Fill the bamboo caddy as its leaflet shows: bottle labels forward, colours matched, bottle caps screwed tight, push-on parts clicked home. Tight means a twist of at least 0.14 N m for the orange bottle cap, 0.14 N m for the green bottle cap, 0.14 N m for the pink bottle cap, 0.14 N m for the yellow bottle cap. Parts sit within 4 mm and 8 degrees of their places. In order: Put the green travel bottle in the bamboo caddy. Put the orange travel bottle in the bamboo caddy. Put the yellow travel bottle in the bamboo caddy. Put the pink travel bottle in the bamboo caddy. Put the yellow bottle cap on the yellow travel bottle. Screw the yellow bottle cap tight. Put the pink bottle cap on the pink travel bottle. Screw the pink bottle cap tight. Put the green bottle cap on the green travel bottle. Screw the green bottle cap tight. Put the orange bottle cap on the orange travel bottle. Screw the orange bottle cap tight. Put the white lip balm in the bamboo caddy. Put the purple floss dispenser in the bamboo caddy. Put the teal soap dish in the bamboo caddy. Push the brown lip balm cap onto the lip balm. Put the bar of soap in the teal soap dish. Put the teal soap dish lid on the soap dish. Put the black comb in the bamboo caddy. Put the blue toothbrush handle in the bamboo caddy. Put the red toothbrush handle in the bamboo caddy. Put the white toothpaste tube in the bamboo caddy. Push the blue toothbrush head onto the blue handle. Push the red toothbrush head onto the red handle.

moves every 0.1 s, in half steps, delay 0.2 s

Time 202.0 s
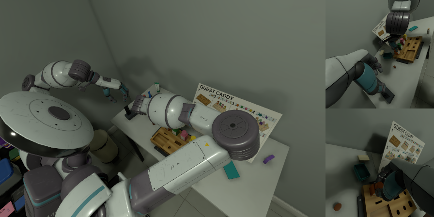C548 R481682387499600502600501505017t519539652i534576654m509578654e537596313 L413645409500600500403500475038t522471653i533413655m509413655e282621433

R500500500497584498500t508518494i498493498m500490496e442438555
R498500499497558498500e462456532
R497502498496532499500e450432522
R498500499497522501500t511518495e422392516
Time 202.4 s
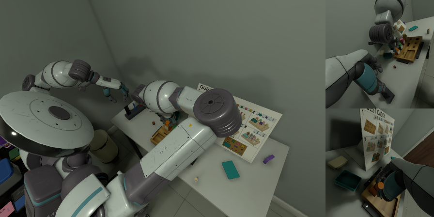C548 R481682387500600501588500453017t516539652i534575653m509579654e528588323 L413645409500600500403500475038t522471653i533413655m509413655e282621433

R500498500500522500500e415388513
R500498500500516500500e442432507
R503498499500508500500
Rt512517495i497491497
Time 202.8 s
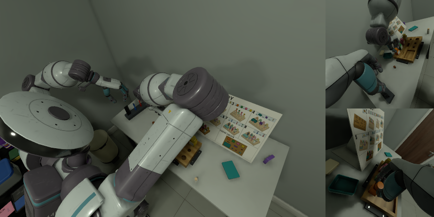C548 R481682387501600500579499439017t517540652i535576654m509578654e512568327 L413645409500600500403500475038t522471653i533413655m509413655e282621433

hold
hold
R500496500t511517496i498492498m499492497
Rt505507499i499496499m500496499
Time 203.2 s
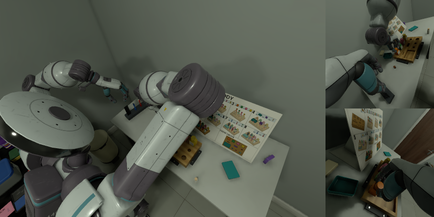C548 R481682387501600500579500438017t517540652i534576654m509578654e512568327 L414645409500600500403500475038t522471653i533413655m509413655e282621433

R500496500t499500500i500499500m501500500
Rt499500500i500501500m500501500
Rt500500499
Rt501500499i500501499m500501499
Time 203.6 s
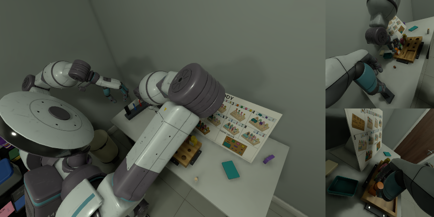C548 R481682387501600500578500438020t516538653i534577654m509579654e512568327 L414645409500600500403500475038t522471653i533413655m509413655e282621433

Rt501499499i500502499m500502499
R500496500t502494500i500506500m500506500
R500480500t503491501i499509501m500508501e514506490
R500462500t503493501i499507501m500505501e525512481
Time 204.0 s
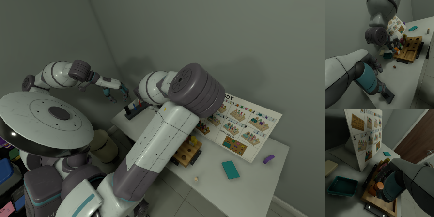C548 R481681387501600500578500438025t517535652i534581654m509582653e512567327 L414645409500600500403500475038t522471653i533413655m509413655e281621433

R501454498i500503500e519506479
R501458498t502499501e505492482
R500474500
R499490502
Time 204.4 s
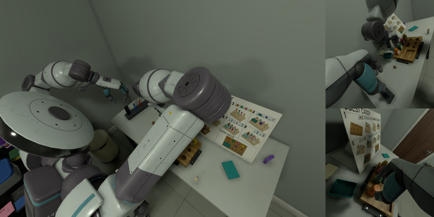C548 R482673387501600500578500438038t520528653i534587654m509587654e515568323 L414645409500600500403500475038t522471653i533413655m509413655e281621433

hold
hold
hold
Rt500496501i499506502m499496497
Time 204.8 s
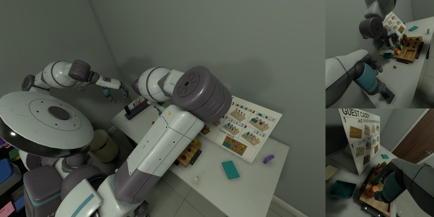C548 R481672387501600500578500438038t521528654i534587654m509587654e515567322 L414645409500600500403500475038t522471653i533413655m509413655e281621433

Rt500483502i496520503m498480484
Rt500471501i494532501m498472464
Rt501468498i492529498m500477453
Rt501475496i493522495m501489464
Rt500485497i494511497m501496478
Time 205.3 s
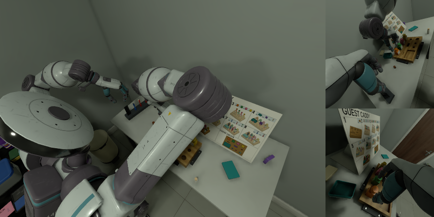C548 R481672387501600500578500438061t521506656i529614657m507561626e515567322 L414645409500600500403500475038t522471653i533413655m509413655e281621433

Rm501498489
hold
hold
hold
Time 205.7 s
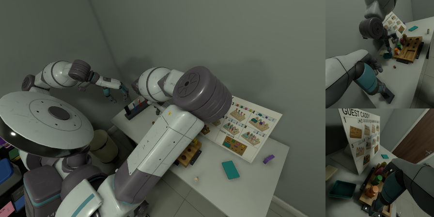C548 R481672387501600500578500438085t521486652i522630653m508554594e515567322 L414645409500600500403500475038t522471653i533413655m509413655e281621433

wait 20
R504486491500490500500t500508501i499489502
R508470477500476500500t500512501i499486502e529504457
R517442453500454500500t500513501i500486501e553506413
R527422434500436500500t500511500i500489500
